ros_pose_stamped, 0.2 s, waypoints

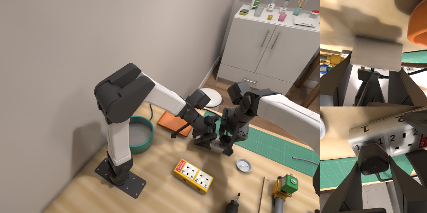R 378 2 859, 26 13 -96, -18 98 8, 49. L 356 68 822, 17 -74 -65, 98 22 1, 60. Camera -90 40 1447, 60 35 -72, 50 -87 0
right_pose: {position: {x: 0.3784, y: 0.0018, z: 0.8589}, orientation: {x: -0.086, y: 0.985, z: 0.054, w: 0.137}}
right_gripper: {position: 0.0490}
left_pose: {position: {x: 0.3556, y: 0.0680, z: 0.8220}, orientation: {x: 0.570, y: 0.708, z: -0.259, w: 0.326}}
left_gripper: {position: 0.0596}

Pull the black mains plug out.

right_pose: {position: {x: 0.3775, y: 0.0015, z: 0.8600}, orientation: {x: -0.085, y: 0.986, z: 0.058, w: 0.132}}
right_gripper: {position: 0.0389}
left_pose: {position: {x: 0.3549, y: 0.0680, z: 0.8219}, orientation: {x: 0.571, y: 0.707, z: -0.259, w: 0.325}}
left_gripper: {position: 0.0496}
